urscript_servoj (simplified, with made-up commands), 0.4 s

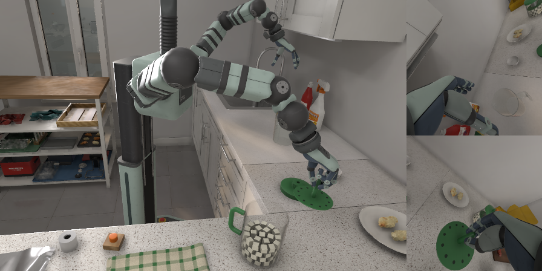R joints 129 42 41 80 42 -9 -49, 626 -332 206, 0 1 -100, 100 1 0, 3, tips 12 32 105, 20 48 106, 5 47 105, -8 35 48. L joints 158 49 54 102 75 -17 -41, 485 290 376, 0 0 -100, -100 0 0, 81, tips 13 10 103, 18 -89 104, 3 -89 105, -11 -90 102. Torso joints 819. Base. Camera 489 -951 604, -25 86 -45, 95 31 6
right: servoj([2.2572, 0.7413, 0.7112, 1.4040, 0.7373, -0.1573, -0.8555])
right: rq_move(244)
right: set_thumb([0.012, 0.032, 0.105])
right: set_index([0.020, 0.048, 0.106])
right: set_middle([0.005, 0.047, 0.105])
right: set_ring([-0.008, 0.035, 0.048])
left: servoj([2.7643, 0.8590, 0.9495, 1.7837, 1.3112, -0.2993, -0.7159])
left: rq_move(0)
left: set_thumb([0.013, 0.010, 0.103])
left: set_index([0.018, -0.089, 0.104])
left: set_middle([0.003, -0.089, 0.105])
left: set_ring([-0.011, -0.090, 0.102])
set_torso([0.819])
set_base([0.000, 0.000, 0.0000])

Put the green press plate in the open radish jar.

right: servoj([2.3718, 0.8690, 0.6912, 1.4772, 0.8124, -0.1721, -0.9451])
right: rq_move(255)
right: set_thumb([0.014, 0.042, 0.102])
right: set_index([0.019, 0.040, 0.103])
right: set_middle([0.005, 0.044, 0.103])
right: set_ring([-0.008, 0.036, 0.047])
left: servoj([2.7615, 0.8578, 0.9485, 1.7804, 1.3093, -0.2985, -0.7176])
set_base([0.000, 0.000, 0.0002])
